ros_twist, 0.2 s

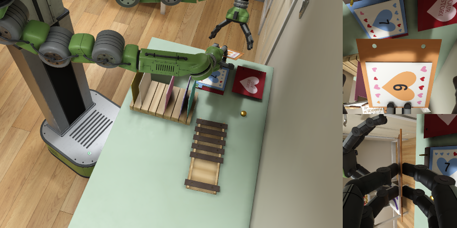R 595 331 231, -5 84 -53, 20 -52 -83, 0, tips 18 -6 146, 18 8 146, -18 8 146, -18 -7 146. L 582 448 195, 20 -52 -83, 98 14 14, 126, tips 18 86 139, 18 -86 139, -18 -86 139, -18 86 139. Base. Camera 904 -540 1219, -26 45 -85, 81 58 6

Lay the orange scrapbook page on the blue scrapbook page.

right_twist: {linear: {x: 0.000, y: 0.000, z: 0.000}, angular: {x: 0.00, y: 0.00, z: 0.00}}
right_gripper: {position: 0.000}
right_thumb: {thumb_x: 0.000, thumb_y: 0.000, thumb_z: 0.000}
right_index: {index_x: 0.000, index_y: 0.000, index_z: 0.000}
right_middle: {middle_x: 0.000, middle_y: 0.000, middle_z: 0.000}
right_ring: {ring_x: 0.000, ring_y: 0.000, ring_z: 0.000}
left_twist: {linear: {x: 0.006, y: -0.031, z: -0.050}, angular: {x: 0.00, y: 0.00, z: 0.04}}
left_gripper: {position: 0.126}
left_thumb: {thumb_x: 0.000, thumb_y: 0.000, thumb_z: 0.000}
left_index: {index_x: 0.000, index_y: 0.000, index_z: 0.000}
left_middle: {middle_x: 0.000, middle_y: 0.000, middle_z: 0.000}
left_ring: {ring_x: 0.000, ring_y: 0.000, ring_z: 0.000}
cmd_vel: {linear: {x: 0.000, y: 0.000}, angular: {z: 0.00}}
